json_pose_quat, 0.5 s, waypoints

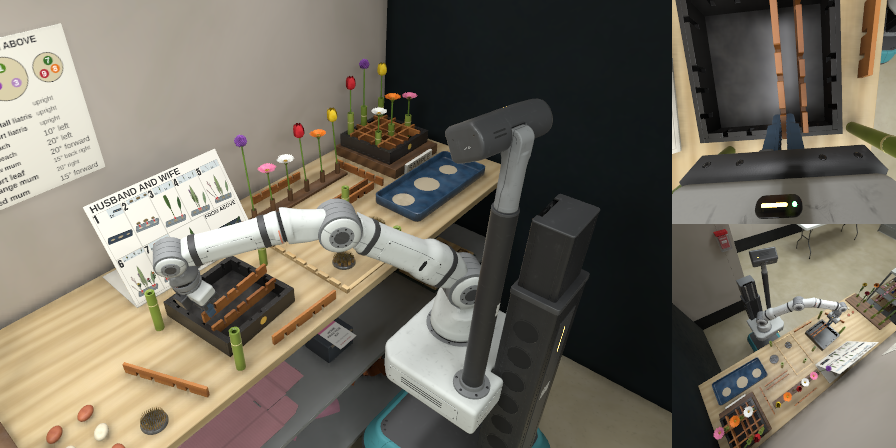R 476 502 81, 3 -30 -95, -100 -9 0, 7. Base. Camera -424 988 1034, 56 -59 -58, -74 -67 -2
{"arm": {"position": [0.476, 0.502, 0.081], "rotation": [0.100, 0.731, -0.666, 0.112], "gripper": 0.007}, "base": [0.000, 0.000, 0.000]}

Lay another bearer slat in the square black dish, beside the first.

{"arm": {"position": [0.476, 0.507, 0.070], "rotation": [0.105, 0.730, -0.665, 0.117], "gripper": 0.000}}
